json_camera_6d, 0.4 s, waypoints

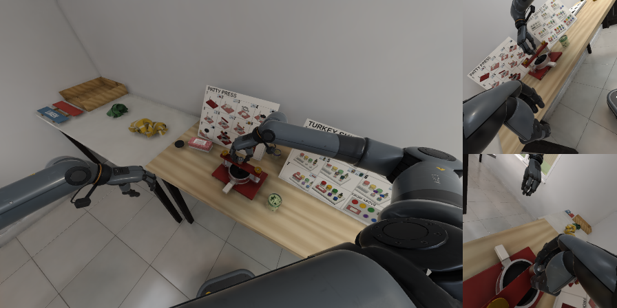R 41 22 670, -2 67 74, -98 -17 13, 22, tips 16 27 123, 25 66 124, 6 64 124, -14 43 56. L -323 133 570, 1 66 75, -82 44 -37, 34, tips 17 -22 124, 26 -72 125, 6 -72 124, -13 -40 66. Base. Camera 645, 0 -67 -74
{"right": {"position": [0.041, 0.022, 0.670], "rotation": [-0.209, 0.723, -0.658, -0.978, -0.166, 0.127], "gripper": 0.022, "thumb": [0.016, 0.027, 0.123], "index": [0.025, 0.066, 0.124], "middle": [0.006, 0.064, 0.124], "ring": [-0.014, 0.043, 0.056]}, "left": {"position": [-0.323, 0.133, 0.570], "rotation": [0.578, 0.608, -0.544, -0.816, 0.442, -0.373], "gripper": 0.034, "thumb": [0.017, -0.022, 0.124], "index": [0.026, -0.072, 0.125], "middle": [0.006, -0.072, 0.124], "ring": [-0.013, -0.040, 0.066]}, "base": [0.000, 0.000, 0.000]}

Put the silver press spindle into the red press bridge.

{"right": {"position": [0.038, 0.024, 0.668], "rotation": [-0.773, 0.465, -0.432, -0.634, -0.594, 0.495], "gripper": 0.007, "thumb": [0.020, 0.044, 0.118], "index": [0.024, 0.058, 0.122], "middle": [0.006, 0.055, 0.121], "ring": [-0.013, 0.043, 0.057]}, "left": {"position": [-0.323, 0.134, 0.569], "rotation": [0.578, 0.609, -0.543, -0.816, 0.442, -0.373], "gripper": 0.034, "thumb": [0.017, -0.021, 0.124], "index": [0.026, -0.072, 0.125], "middle": [0.006, -0.072, 0.125], "ring": [-0.013, -0.040, 0.066]}, "base": [0.000, 0.000, 0.000]}
